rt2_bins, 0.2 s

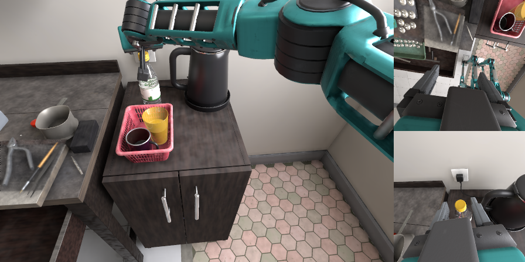R 703 95 242, 81 17 -56, 21 -98 0, 54. L 344 299 301, 0 0 -100, 0 -100 0, 94. Camera 120 -7 486, 69 -6 -72, -9 -100 0

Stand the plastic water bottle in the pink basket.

0 138 130 133 129 118 135 108 128 128 128 128 128 128 0
